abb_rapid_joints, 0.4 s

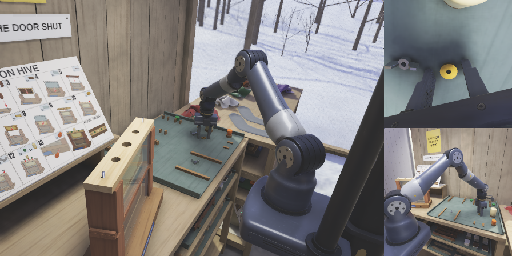R joints 38 61 62 0 57 22, 509 -351 21, -1 0 -100, -87 -50 1, 40. Torso joints 556. Base. Camera 80 783 639, 36 -83 -43, -89 -44 9
MoveAbsJ [37.9,61.1,61.8,-0.4,57.2,22.4], vmax, fine, tool0;
g_MoveTo 40.3;
Set_torso [556.1];
Set_base [0.0,0.0,0.0];

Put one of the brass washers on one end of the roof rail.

MoveAbsJ [38.2,61.1,61.9,0.2,57.2,21.9], vmax, fine, tool0;
g_MoveTo 0.4;
